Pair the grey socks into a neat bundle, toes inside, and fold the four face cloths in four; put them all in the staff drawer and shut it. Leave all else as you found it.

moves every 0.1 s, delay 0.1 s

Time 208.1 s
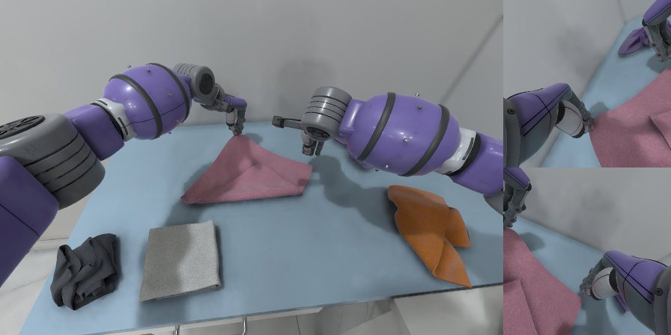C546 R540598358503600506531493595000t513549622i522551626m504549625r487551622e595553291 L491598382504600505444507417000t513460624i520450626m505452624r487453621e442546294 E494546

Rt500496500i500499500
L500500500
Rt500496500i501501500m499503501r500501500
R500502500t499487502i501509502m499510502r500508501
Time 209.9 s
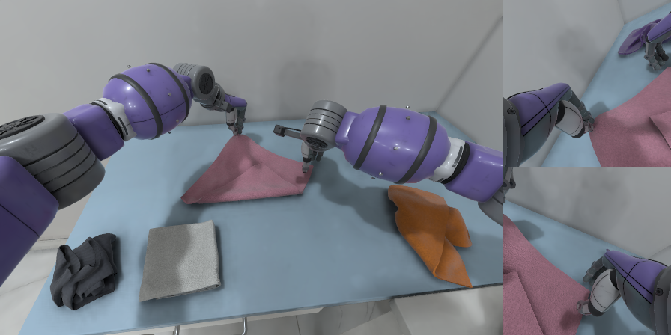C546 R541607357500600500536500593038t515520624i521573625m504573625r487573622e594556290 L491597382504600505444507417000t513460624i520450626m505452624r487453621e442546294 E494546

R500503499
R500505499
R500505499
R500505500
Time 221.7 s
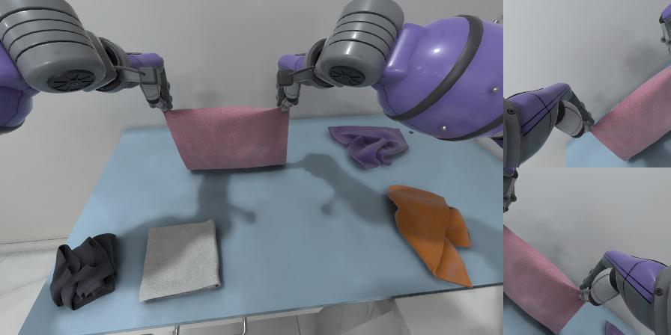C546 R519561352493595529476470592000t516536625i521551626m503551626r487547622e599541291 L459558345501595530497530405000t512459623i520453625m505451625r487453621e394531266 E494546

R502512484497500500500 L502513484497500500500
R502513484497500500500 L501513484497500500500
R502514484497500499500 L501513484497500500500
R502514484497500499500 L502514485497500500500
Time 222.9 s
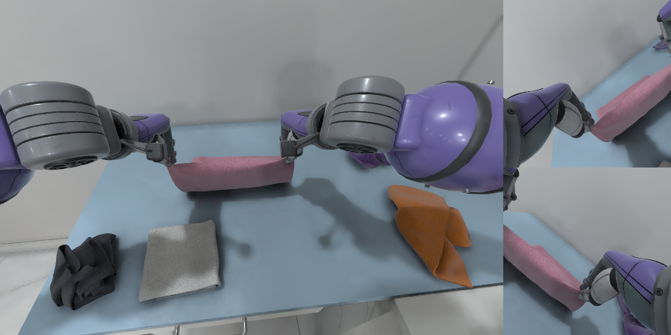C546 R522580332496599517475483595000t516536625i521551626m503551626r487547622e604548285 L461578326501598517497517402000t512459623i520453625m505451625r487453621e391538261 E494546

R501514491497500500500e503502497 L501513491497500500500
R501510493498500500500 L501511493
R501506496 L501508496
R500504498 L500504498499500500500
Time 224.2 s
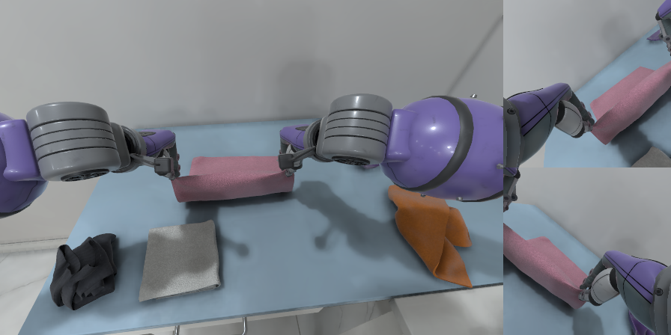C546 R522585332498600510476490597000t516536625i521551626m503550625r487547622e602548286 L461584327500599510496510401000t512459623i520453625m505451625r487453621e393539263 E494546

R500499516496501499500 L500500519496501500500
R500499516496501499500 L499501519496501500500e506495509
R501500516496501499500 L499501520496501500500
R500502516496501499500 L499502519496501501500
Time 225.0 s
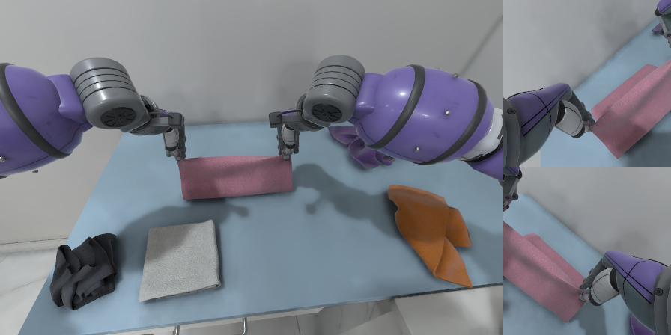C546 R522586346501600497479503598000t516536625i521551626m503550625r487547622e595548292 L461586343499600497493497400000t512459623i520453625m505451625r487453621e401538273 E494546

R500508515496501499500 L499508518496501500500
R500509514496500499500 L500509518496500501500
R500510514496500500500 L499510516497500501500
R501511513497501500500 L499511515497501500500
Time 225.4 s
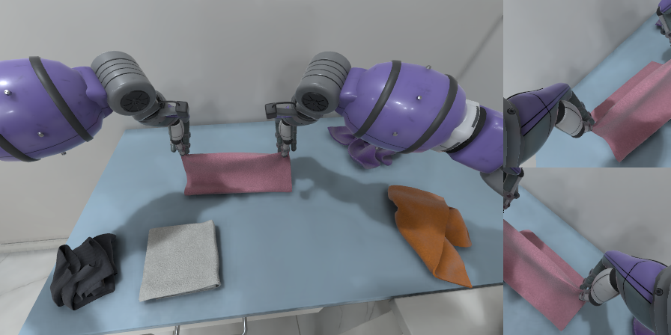C546 R522590352502599490480511597000t516536625i521551626m503550625r487547622e591548295 L461589350499599490492490401000t512459623i520453625m505451625r487453621e406539278 E494546

R500512512497501499500 L499512515497501500500
R500514512497501499500 L500513515497501501500
R500514512497501499500 L499514514497500501500
R501514511497501499500 L500515513497500500500
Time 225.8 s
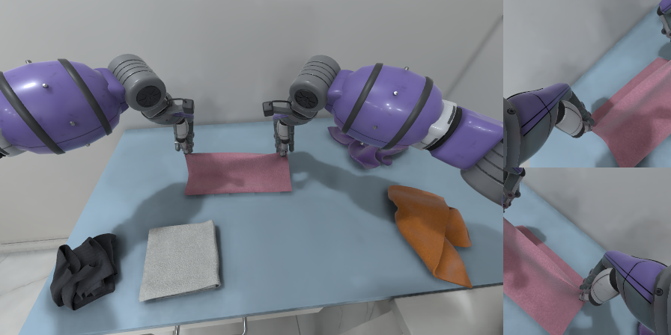C546 R522596357503599485481515597000t516536625i521551626m503550625r487547622e586549297 L460595357498599485491485402000t512459623i520453625m505451625r487453621e412541282 E494546

R501514511497501499500 L500515513498501500500
R500514510 L499514512498501501500e512502507
R500514508499500500500 L499513510
R501512507499500500500 L500511508499500500500
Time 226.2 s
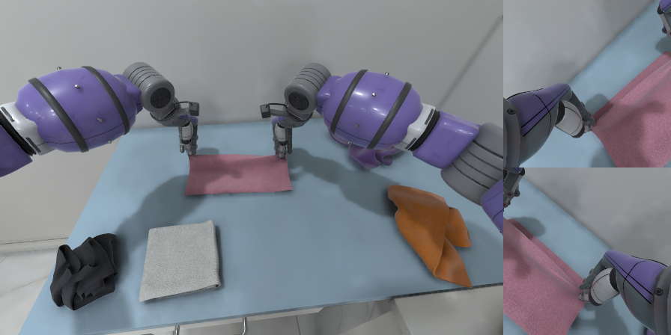C546 R522602362504598481482519596000t516536625i521551626m503550625r487547622e582551298 L460601362498598481490481402000t512459623i520453625m505451625r487453621e417543285 E494546

R501509505499500500500 L499510506499500500500
R500507504 L499506505
L499503502
hold
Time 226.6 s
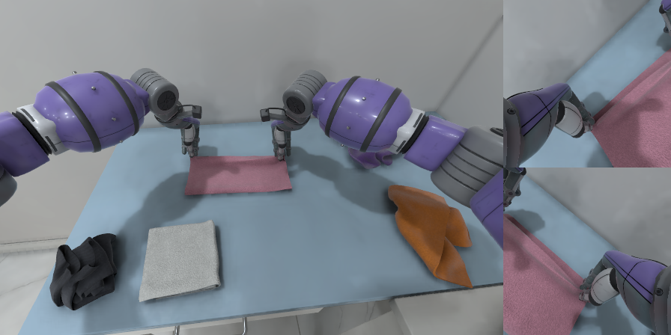C546 R522605364504598480482521596000t516536625i521551626m503550625r487547622e580553299 L460604364498598480490480403000t512459623i520453625m505451625r487453621e419545286 E494546

L500500500
hold
hold
R501501500 L500500501
R500501501 L500501502
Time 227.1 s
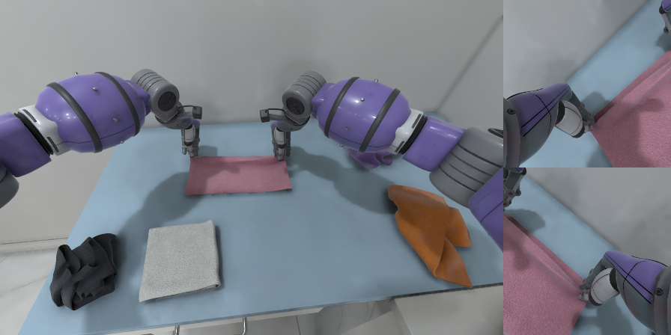C546 R522605364504598480482521596000t516536625i521551626m503550625r487547622e580553299 L460604364498598480490480403000t512459623i520453625m505451625r487453621e420545286 E494546

R500502502 L500503503
R500503502 L499504503
R500504502 L499504504
R500504503 L500504505
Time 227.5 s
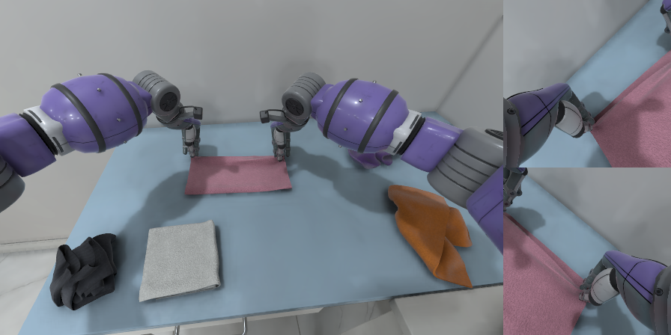C546 R522607365504598480482521596000t516536625i521551626m503550625r487547622e579553299 L460606366498598480490480403000t512459623i520453625m505451625r487453621e421545287 E494546

R500504503 L500505504
R500503502 L500504504
R500502501 L499503503
R500502501 L500502502
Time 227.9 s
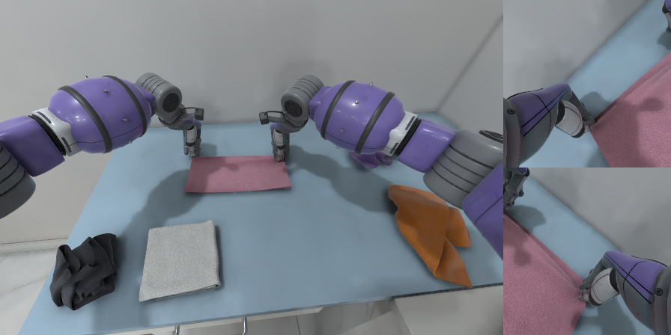C546 R522608366504598480482521596000t516536625i521551626m503550625r487547622e579554299 L460608367498598480490480403000t512459623i520453625m505451625r487453621e423546287 E494546

hold
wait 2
Rt503532485i498481491m501493496r500502500 Lt506474487i499513493m499507496r500499500
Rt501518492i499494496m501502498r500507500 Lt504489495i500500499m499498499r500492501
Rt499500498i500509500m501511500r500514500 Lt503506500i500489501m499488501r500488500
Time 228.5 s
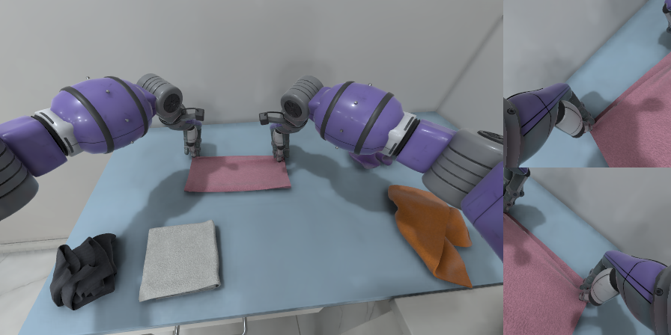C546 R522608366504598480482521596000t516536625i521551626m503550625r487548622e578554299 L460608368498598480490480403000t512458623i520452625m504452624r487452621e423546288 E494546

Rt499493499i500513500m501512500 Lt503513502i500489500m501488501r500485500
Rt499490501i500512500m501512501r500508499 Li500486501m500492500
Ri500508499r500506500 Lm500493500r500494500
Rt500497500i500502499m500502500 Lt500503500
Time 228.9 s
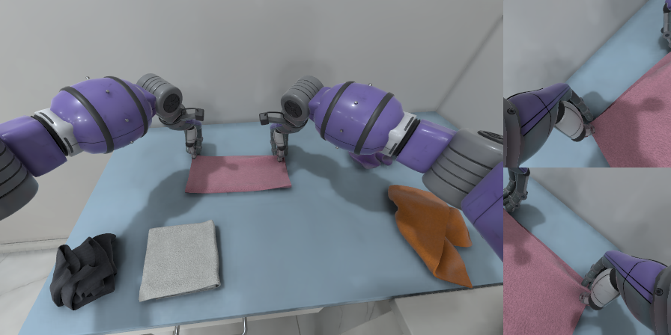C546 R522608366504598480482521596019t515530624i521565626m504564625r487561621e578554299 L460608368498598480490480403015t515469625i521438625m504440624r487437622e423546288 E494546

Ri500499500
Rt500501500
hold
hold
hold
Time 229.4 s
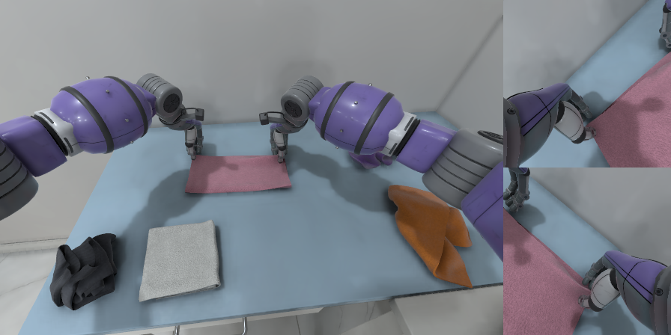C546 R522608366504598480482521596020t515530624i521565625m504565625r487565622e578554299 L460608368498598480490480403020t515470624i521435626m504435625r487436622e423546288 E494546

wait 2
R500496501 L499496501
R500491503501501500500 L499491502
R500485504502501500500 L499486503501500500500
R500481503503499500500e503489502 L499484502502500500500
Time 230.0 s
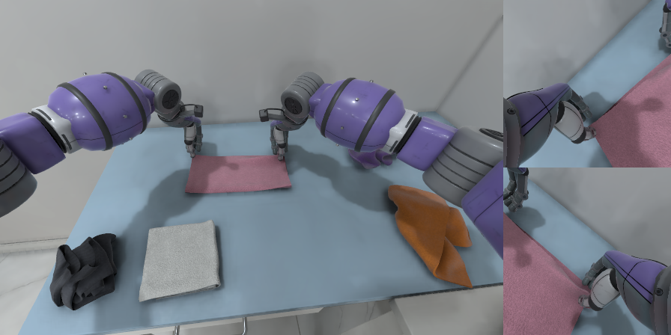C546 R522605367503598481483519597020t515530624i521565625m504565625r487565622e578552299 L460604368498598481490481402020t515470624i521435626m504435625r487436622e423545288 E494546

R500479501503494501500 L498481501503505499500
R501479498504489502500 L497480499504510498500
R503480496504487502500 L497480497505512498500
R505481494504486502500 L496481496505512498500
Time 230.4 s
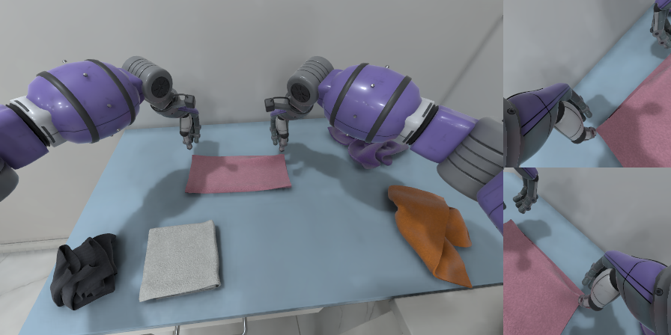C546 R522596367504599487470513594020t515530624i521565625m504565625r487565622e583549298 L458596368498599487478487403020t515470624i521435626m504435625r487436622e418543286 E494546

R505482492504486503500 L495482494504513498500
R507482490504486502500 L495483492504513498500e484493492
R509484486503486502500 L495485491504513498500
R510486484503486502500 L494486489504512498500
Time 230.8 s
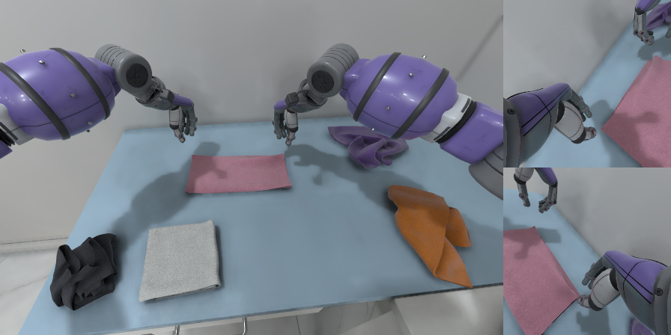C546 R525588362503600494450506586020t515530624i521565625m504565625r487565622e592547294 L457589365498600494459494409020t515470624i521435626m504435625r487436622e411540281 E494546

R510489484503487502500 L493488488503511499500
R509492484503489502500 L494491489503510499500
R507495487502492502500 L495493491502508499500
R505497490501494501500 L497496493501505499500
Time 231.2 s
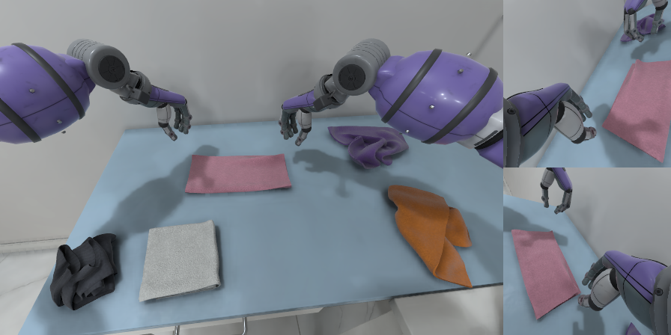C546 R529584356500600499436501577020t515530624i521565625m504565625r487565622e600547289 L454584361499600499446499416020t515470624i521435626m504435625r487436622e405540277 E494546

R503498495 L498498496
L499500499500501500500
R500500500500500500500
hold
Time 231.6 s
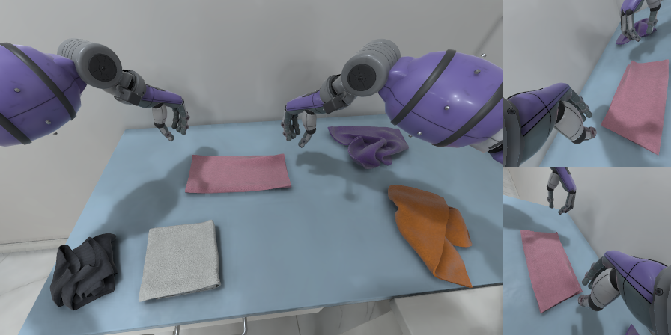C546 R530584354500600500434500575020t515530624i521565625m504565625r487565622e601546288 L454584360499600500444499417020t515470624i521435626m504435625r487436622e404540276 E494546

Rt500497500i500502500m500502500r500503500 L501500499t500503500i500498499m500498500r500497500
R498500502500498500500t500492500i500508500m500508500r500508500 L504500495500502499500t500508500i500492499m500492500r500492500
R496501505500495500500 L507500491500505499500i500493500r500492500
R492501507500491500500e492497507 L512501485500509500500
R489501509500488500500 L517502480500512500500
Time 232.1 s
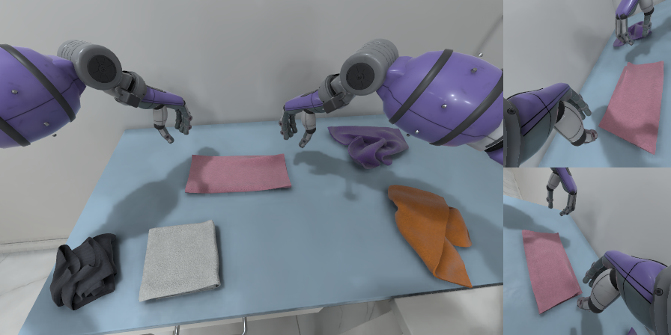C546 R528584356500600500430500572034t515523625i521572626m504572625r487572622e599546290 L456584357500600500440500420034t515477624i521429625m504428625r487428622e403541275 E494546

R485501510500486500500 L521502477500514500500
R483504510500485500500 L524503477500516500500
R481505510500484500500 L525504479500516500500
R480505509500484501500 L525505481500516500500
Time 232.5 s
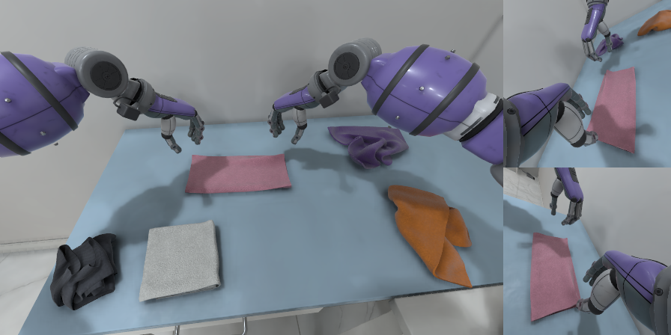C546 R522585360500600500417501555036t515522624i521572626m504573625r487573622e590547295 L466585348500600500424500435036t515478624i521428625m504427625r487427622e403543274 E494546

R479506507501484501500 L526506484499516499500e507503506
R479507505501484500500 L527507486499517499500
R478508504500484500500 L526507490500517500500
R477508503500484500500 L526508493500516500500
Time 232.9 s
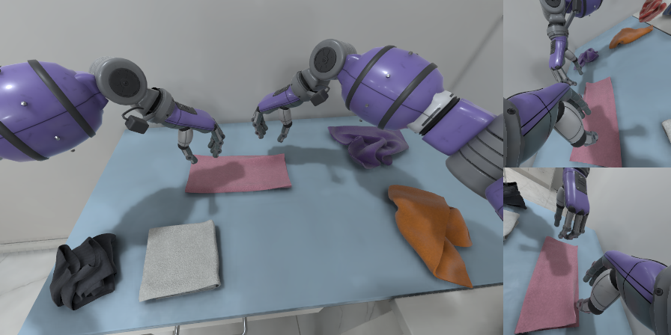C546 R513588363500600500406500533036t515522624i521572626m504573625r487573622e579548300 L477588341500600500410500456036t515478624i521428625m504427625r487427622e407544278 E494546

R476509501500483500500 L527509496500516499500
R475510499501484500500 L528511499500517499500
R472514498501484500500 L530514501500517500500
R470519497500484500500 L531518502500516500500
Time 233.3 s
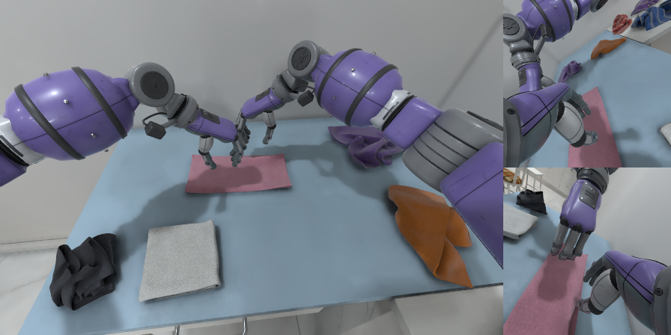C546 R502592363500600500400500509036t515522624i521572626m504573625r487573622e565550304 L489592340501600500402501479036t515478624i521428625m504427625r487427622e417548284 E494546

R479523498500488499500 L521523502500511500500e524509510
R491524499500494499500 L508524501500506500500e512509503
R498523500 L502522500e506510500
R500519500 L501519500e503509499
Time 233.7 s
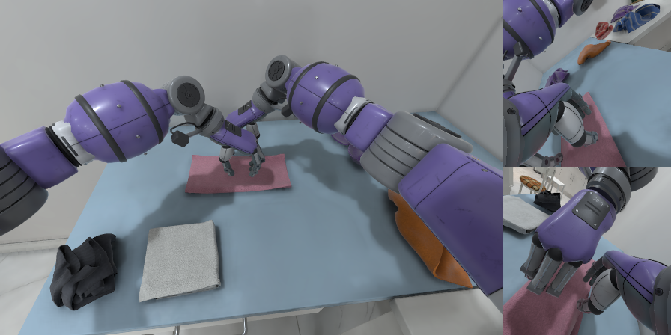C546 R495602362500600500400500494036t515522624i521572626m504573625r487573622e555553304 L496602341501600499400500494036t515478624i521428625m504427625r487427622e425553286 E494546

R500510500 L500511501
R500504500
hold
hold
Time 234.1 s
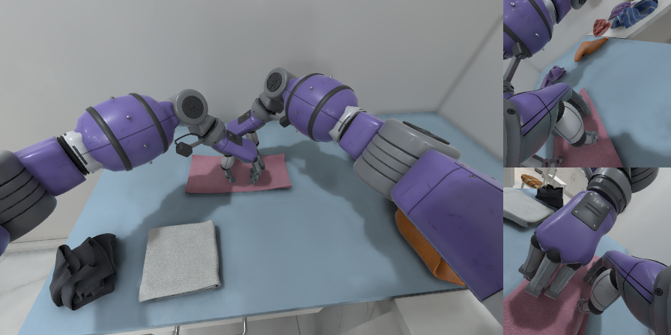C546 R495606362500600500400500494036t515522624i521572626m504573625r487573622e555554304 L496606341501600500400500494036t515478624i521428625m504427625r487427622e425554286 E494546

R500500500
R500502500 L500502500
R500504500 L499504500
R500506500 L499506500
R500506500 L499505500
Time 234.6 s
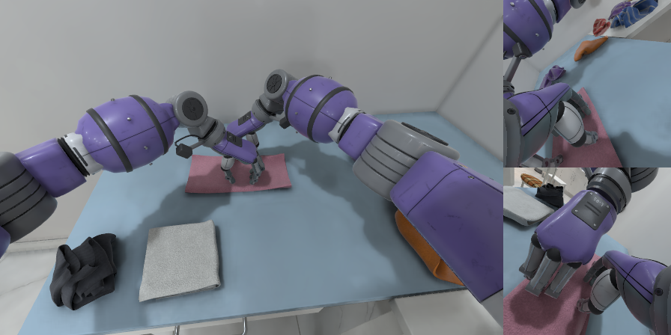C546 R495607362500600500400500494036t515522624i521572626m504573625r487573622e554554304 L496607341501600500400501494036t515478624i521428625m504427625r487427622e425555286 E494546

R500505500 L500505500
R500504500 L500505500
R500505500 L500506499
R500506500 L500506500
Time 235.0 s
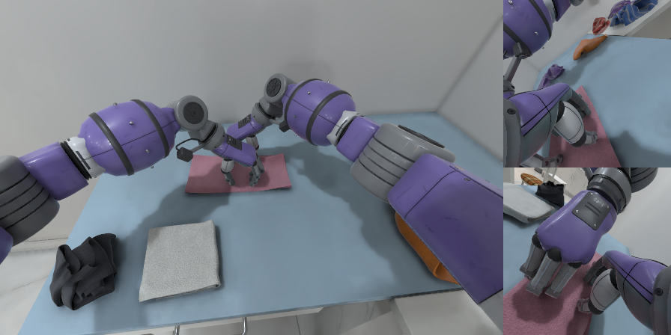C546 R495609362500600500400500494036t515522624i521572625m504572625r487573622e554555303 L496609341501600500400501494036t515478624i521428625m504427625r487427622e425556286 E494546

R500506500 L500506500
R500499500 L500499500
Li500499500m500500501
Rm500500501
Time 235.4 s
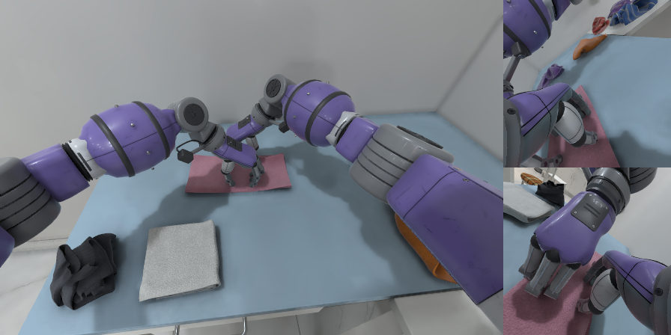C546 R494609362500600500400500494036t515521624i521572625m504572625r487572622e554555303 L496609341501600500400500494036t515478624i521428625m504427625r487427622e425556286 E494546

Lt500501500
hold
Rt500499500m500501500
R500501500t500505500i500495500m500495500r500495500 Lt500495500i500505500m500506500r500505500
R500502500 L500502500
R500503500t500505500i500495500m500495500r500495500 Li500505500m500506500r500505500
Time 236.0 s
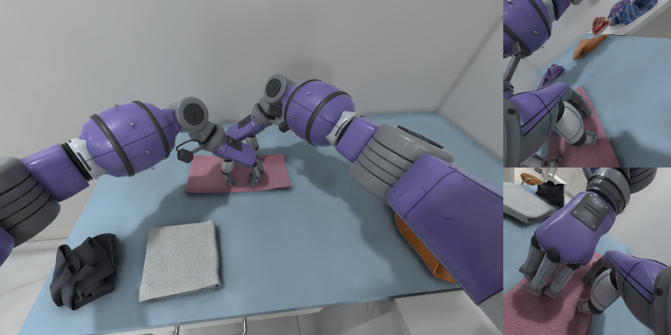C546 R494609362500600500400500494030t515524624i521569626m504569626r487569622e554555303 L496610341501600500400501494029t515476624i521432625m504432626r487431622e425556286 E494546

Rt500505500i500495500m500494500r500495500 L500503500t500496500i500505500m500506500r500505500
R501503500500499500500t500505500i500495500r500495500 Lt500496500i500505500m500506500r500505500
Rt500505500i500494500m500495500r500495500 Lt500496500i500505500m500506500r500505500
R501504500500500500500t500505500i500494500m500494500r500495500 L499503500t500495500i500505500m500506500r500505500
